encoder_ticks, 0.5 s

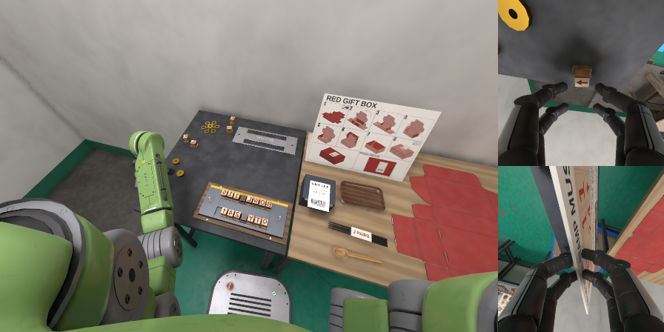R joints 101 -5 94 47 114 152 5, -18 -672 1117, -10 -36 -93, 98 14 -16, 0, tips 18 -7 146, 18 7 146, -18 7 146, -18 -6 146. L joints 26 -21 71 58 19 -121 15, 428 466 878, -3 40 -92, -100 -7 0, 39, tips 18 28 147, 18 -28 147, -18 -28 147, -18 28 147. Torso joints 703. Base. Head 8 55. Camera 102 8 1539, 57 8 -82, 14 -99 0
3195,1989,3122,2585,3349,3782,2102,0,18,-7,146,18,7,146,-18,7,146,-18,-6,146,2339,1811,2850,2706,2269,670,2221,39,18,28,147,18,-28,147,-18,-28,147,-18,28,147,703,0,0,2048,2139,2673

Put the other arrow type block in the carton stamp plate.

3194,1987,3126,2585,3345,3782,2101,1,18,18,130,19,-28,123,-17,-28,123,-17,31,117,2340,1813,2822,2704,2246,712,2207,27,18,24,147,18,-24,147,-18,-24,147,-18,24,147,703,0,0,2048,2139,2673
